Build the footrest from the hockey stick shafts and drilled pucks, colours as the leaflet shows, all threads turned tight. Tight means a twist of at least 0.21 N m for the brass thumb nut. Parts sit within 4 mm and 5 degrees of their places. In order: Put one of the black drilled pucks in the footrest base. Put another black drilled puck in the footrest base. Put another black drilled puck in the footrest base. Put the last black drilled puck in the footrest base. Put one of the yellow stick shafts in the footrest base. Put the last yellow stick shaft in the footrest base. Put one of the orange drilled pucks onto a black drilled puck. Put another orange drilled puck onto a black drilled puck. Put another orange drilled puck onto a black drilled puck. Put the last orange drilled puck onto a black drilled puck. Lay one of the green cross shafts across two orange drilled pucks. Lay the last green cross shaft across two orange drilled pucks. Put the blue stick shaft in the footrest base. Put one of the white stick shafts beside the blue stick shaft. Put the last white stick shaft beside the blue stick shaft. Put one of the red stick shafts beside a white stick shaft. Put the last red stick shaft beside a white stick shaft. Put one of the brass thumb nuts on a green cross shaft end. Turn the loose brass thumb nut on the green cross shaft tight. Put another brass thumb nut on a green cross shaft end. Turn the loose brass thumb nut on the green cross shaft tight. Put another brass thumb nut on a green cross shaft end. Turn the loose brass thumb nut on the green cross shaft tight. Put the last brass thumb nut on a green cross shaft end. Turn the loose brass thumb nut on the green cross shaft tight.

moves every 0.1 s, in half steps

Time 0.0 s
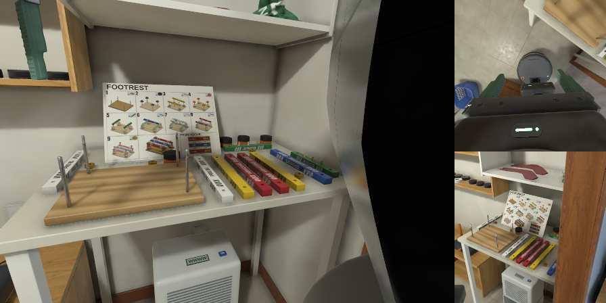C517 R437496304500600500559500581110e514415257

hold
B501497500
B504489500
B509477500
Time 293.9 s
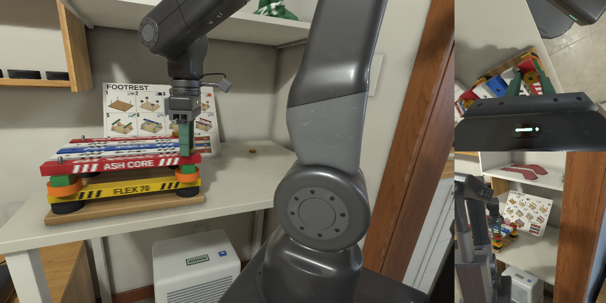C517 R478535374500600500503500400038e535425324

R498500499500390500500
R501500498500388500500
R501500498500390500500
R500500500500390500500
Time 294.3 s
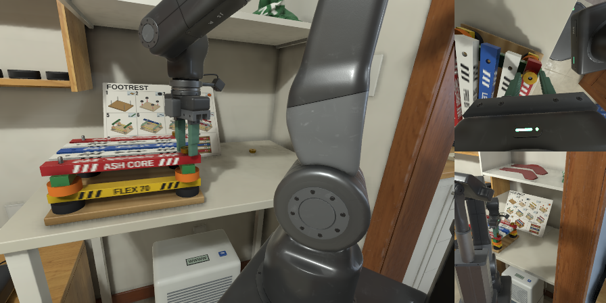C517 R478535374500600500576500436038e536425324

R500500500500388500500
R500500500500390500500
R500500500500390500500
R500500500500390500500
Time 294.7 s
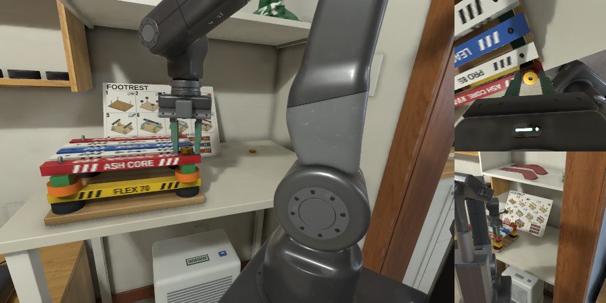C517 R477535374500600500599500515038e536425324

R502498501500390500500
R502498501501388498500
R500500500501388498500
R498500499500390500500
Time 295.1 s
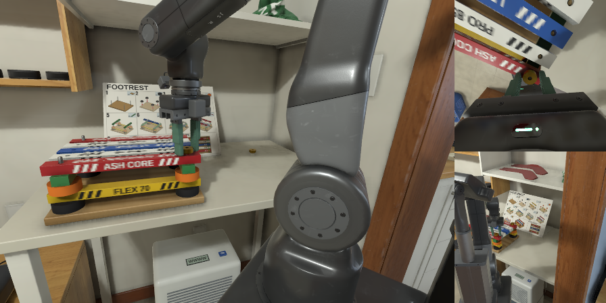C517 R478535374500600500554500584038e535425324

R500500500500390500500
R501500498500390500500
R501500498500390500500
R500500500500388500500
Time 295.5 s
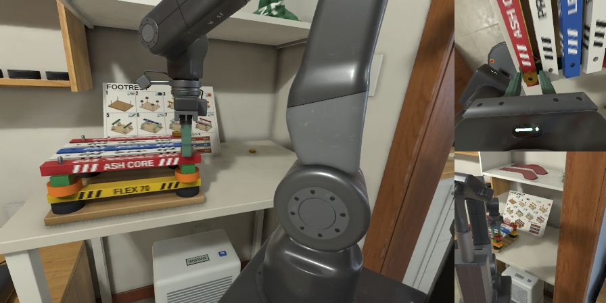C517 R477535374500600500474500596038e536425324

R500500500500388500500
R500500500500390500500
R500498500500390500500
R500498500500390500500
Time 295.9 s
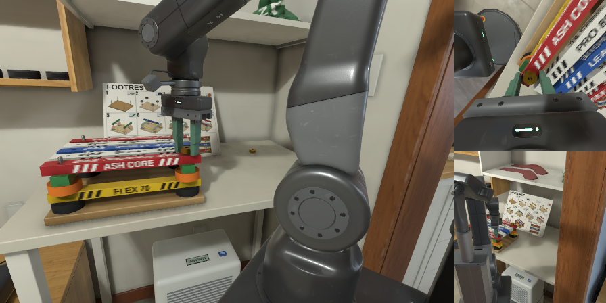C517 R477535374500600500410500544038e535425324

R500500500500390500500
R500500500500390500500
R500500500502390501500
R500500500502414501500
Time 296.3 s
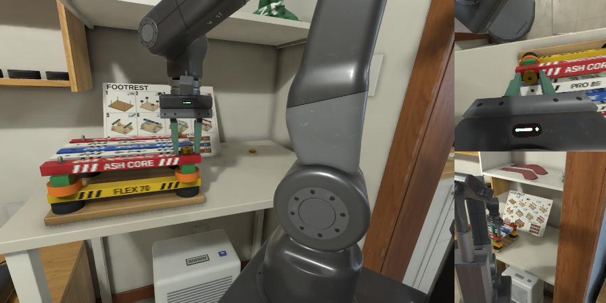C517 R477535374500600500407500462038e535425324

R503500499500458500500
hold
hold
hold
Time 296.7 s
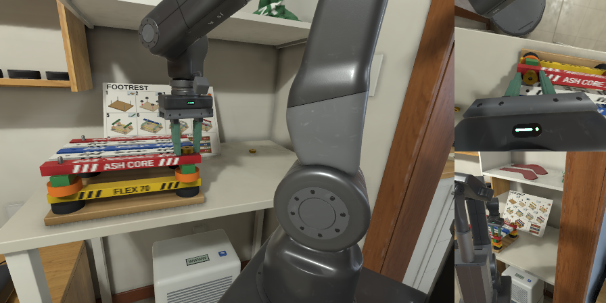C517 R478535374500600500416500446038e536425324

R500498500500500500462
hold
R500500500
hold
hold
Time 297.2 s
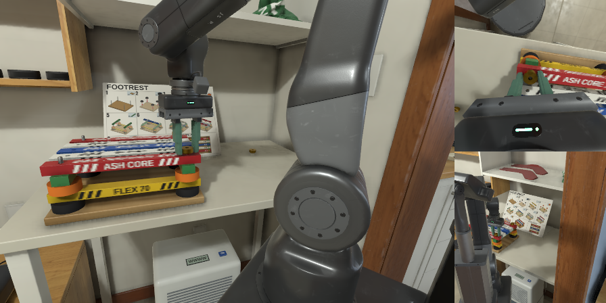C517 R478535374500600500416500446029e536425324

hold
R500500500500526500500
R500500500500570500500
R500500500500600500500
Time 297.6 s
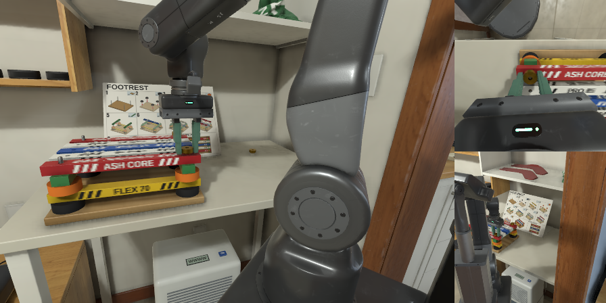C517 R478535374500600500405500468029e536425324

R500500500500610500500
R500500500500612500500
R500500500500612500500
R500500500500610500500
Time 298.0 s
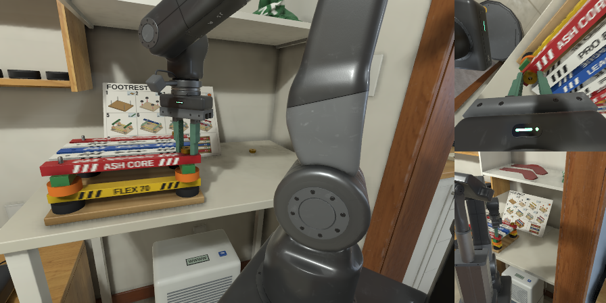C517 R478535374500600500413500550029e535425324

R500500500500610500500
R500500500500610500500
R500500500500610500500
R500500500500612500500
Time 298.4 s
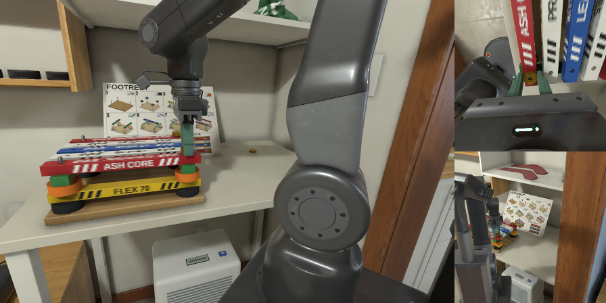C517 R478535374500600500479500598029e535425324

R500500500500612500500
R500500500500610500500
R500500500500610500500
R500500500500612500500
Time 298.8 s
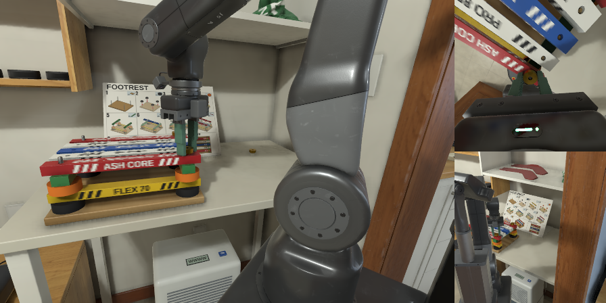C517 R478535374500600500560500580029e535425324

R500500500500612500500
R500500500500610500500
R500500500500610500500
R500500500500610500500
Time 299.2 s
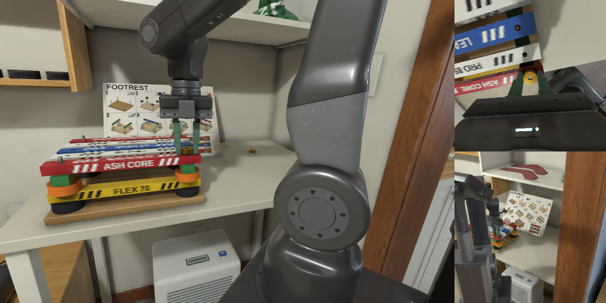C517 R478535374500600500600500508029e535425324

R500500500500610500500
R500500500500612500500
R500500500500612500500
R500500500500610500500
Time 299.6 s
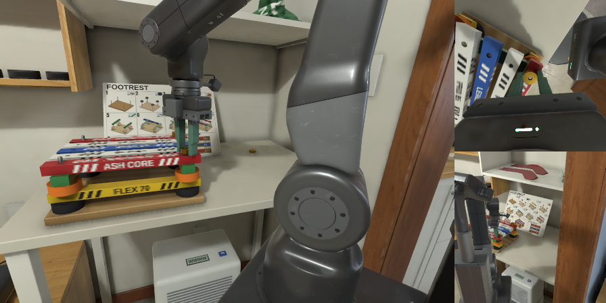C517 R478535374500600500572500431029e535425324

R500500500500610500500
R500500500500610500500
R500500500500610500500
R500500500500586500500
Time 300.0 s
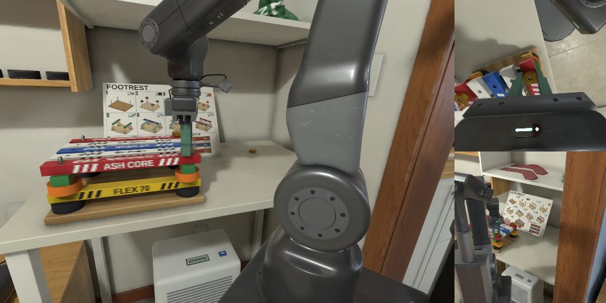C517 R478535374500600500497500400029e535425324

R500500500500542500500
hold
hold
R500500500500500500510
R500500500500500500509
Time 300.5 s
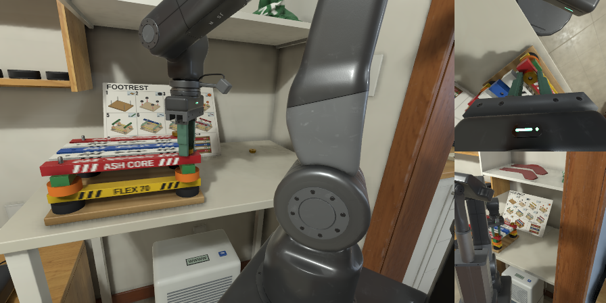C517 R478535374500600500478500402029e535425324

hold
hold
R500500500500492500500
R500500500500452500500
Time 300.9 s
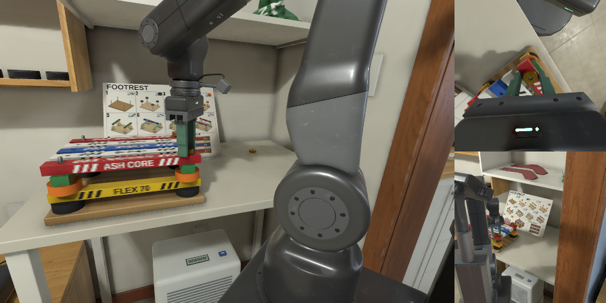C517 R477535374500600500481500402038e535425324

R500500500500410500500
R500498500500392500500
R500498500500388500500
R500500500500388500500
